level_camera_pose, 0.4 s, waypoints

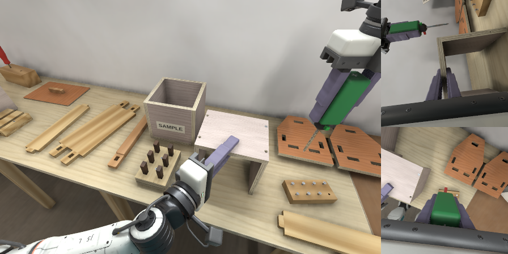R 301 253 310, 0 100 1, 100 0 -1, 42. L 103 341 302, 65 0 76, 0 100 0, 12. Base. Head 0 43. Camera 497, 0 68 73, 100 0 0
R575563328500600501600500499042 L526585326565500576500600500012 B500500500 E500500

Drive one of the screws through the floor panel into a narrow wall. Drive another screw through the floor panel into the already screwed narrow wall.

R592575319500600500600500499032 L526588326565502576499600498000 E501500
